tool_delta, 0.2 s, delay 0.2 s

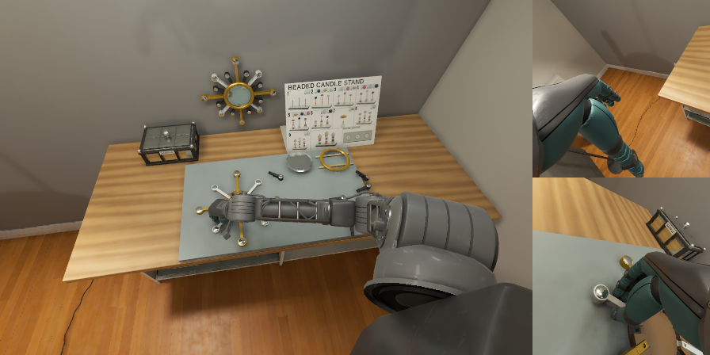R -161 784 374, -1 100 2, -81 -2 58, 16, tips 15 31 125, 24 62 126, 7 62 126, -10 40 65. L -404 373 -37, 0 100 0, 93 0 -38, 96, tips 15 12 123, 21 -106 124, 4 -106 125, -13 -107 122. Base. Head -68 54. Camera 815, 0 81 59, 100 0 0

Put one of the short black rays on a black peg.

R499501479500500500501t500500500i500500500m500500500r500500500 B500500500
